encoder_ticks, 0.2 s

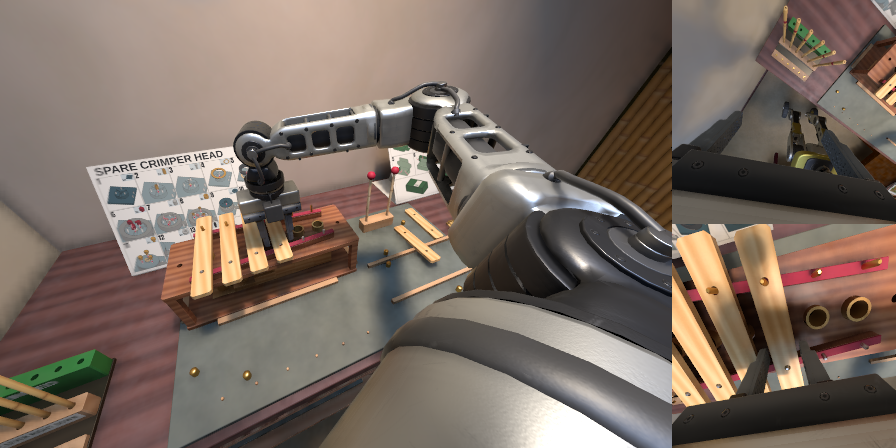R joints 99 51 -103 103 -86 83 73, 446 -233 173, 0 0 -100, -38 -92 0, 42. L joints -14 136 38 95 136 -99 30, 371 291 454, 0 0 -100, 0 -100 0, 110. Torso joints 476. Base. Head -46 40. Camera 99 -61 519, 53 -55 -64, -72 -70 0
3171,2628,879,3216,1070,2995,2882,42,1887,3595,2477,3124,3598,919,2389,110,476,0,0,2048,1527,2505

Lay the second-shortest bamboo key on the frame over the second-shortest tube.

3193,2636,893,3225,1089,3023,2882,48,1888,3595,2477,3125,3598,918,2390,110,476,0,0,2048,1528,2504
